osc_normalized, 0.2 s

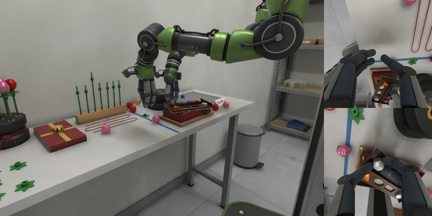R 494 39 79, 1 -4 -100, 11 -99 4, 20, tips 0 -19 145, 12 18 146, -12 18 146. L 492 236 122, -4 2 -100, 88 -48 -4, 11, tips 0 15 145, 12 -13 146, -12 -14 147. Base. Camera 63 819 334, 50 -81 -31, -85 -52 -1

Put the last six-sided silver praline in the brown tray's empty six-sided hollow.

[-0.004, -0.001, -0.011, 0.000, 0.000, 0.000, 0.91, 0.000, 0.000, 0.000, 0.000, 0.000, 0.000, 0.000, 0.000, 0.000, 0.000, 0.000, 0.000, 0.000, 0.000, 0.000, 0.82, 0.000, 0.000, 0.000, 0.000, 0.000, 0.000, 0.000, 0.000, 0.000, 0.000, 0.000, 0.000]
